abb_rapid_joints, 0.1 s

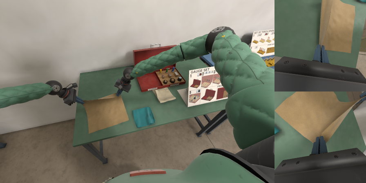R joints 88 33 -120 102 -81 34 81, 719 -14 113, -2 48 -88, 39 81 44, 2. L joints 82 57 -111 105 101 -43 -51, 709 247 115, 2 -48 -88, -100 -3 0, 2. Torso joints 888. Base. Head -14 49. Camera 142 -17 794, 63 -16 -76, -25 -97 0
T_ROB_R: MoveAbsJ [88.1,33.4,-119.6,101.9,-81.4,34.3,81.5], vmax, fine, tool0;
T_ROB_R: g_MoveTo 1.9;
T_ROB_L: MoveAbsJ [81.8,56.7,-111.1,105.0,101.2,-42.8,-50.9], vmax, fine, tool0;
T_ROB_L: g_MoveTo 1.9;
Set_torso [888.1];
Set_base [0.0,0.0,0.0];
Set_head [-14.3,48.6];

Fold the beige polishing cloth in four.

T_ROB_R: MoveAbsJ [88.3,32.6,-119.1,100.6,-81.4,36.9,73.5], vmax, fine, tool0;
T_ROB_R: g_MoveTo 0.0;
T_ROB_L: MoveAbsJ [82.2,56.3,-111.7,105.2,99.8,-43.0,-48.3], vmax, fine, tool0;
T_ROB_L: g_MoveTo 1.5;
Set_base [-0.1,0.1,0.0];
